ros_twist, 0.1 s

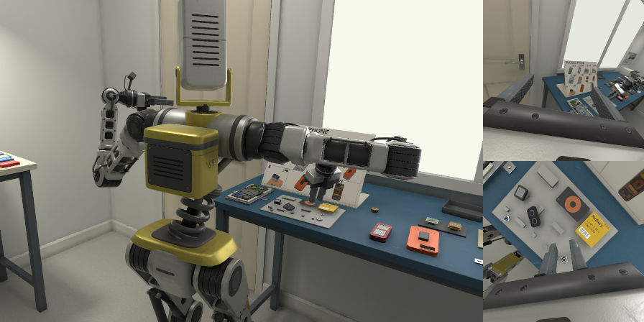R 339 -276 72, 29 21 -93, 76 -64 9, 24. L 318 341 361, 77 -64 -7, -64 -77 -1, 110. Base. Camera -806 -523 500, 87 41 -26, 44 -90 4

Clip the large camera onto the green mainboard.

right_twist: {linear: {x: -0.066, y: -0.058, z: -0.064}, angular: {x: 0.28, y: 0.08, z: -0.09}}
right_gripper: {position: 0.024}
left_twist: {linear: {x: 0.000, y: 0.000, z: 0.000}, angular: {x: 0.00, y: 0.00, z: 0.00}}
left_gripper: {position: 0.110}
cmd_vel: {linear: {x: 0.000, y: 0.000}, angular: {z: 0.00}}
